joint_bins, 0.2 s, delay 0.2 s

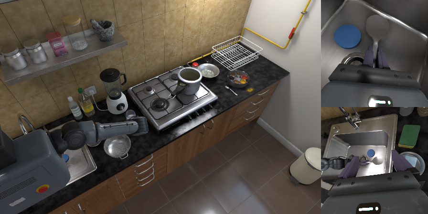R joints -21 69 -34 136 6 -38 -117, 349 -215 1001, 66 31 -68, 27 -95 -18, 94. L joints 24 16 -79 60 -15 -4 -157, 367 -54 716, 20 -66 -72, -96 -29 0, 13. Torso joints 568. Base. Camera -609 -297 2197, 55 -35 -76, -55 -83 -1

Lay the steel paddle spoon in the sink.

128 128 128 128 128 128 128 255 128 128 128 128 127 128 128 0 128 128 128 128
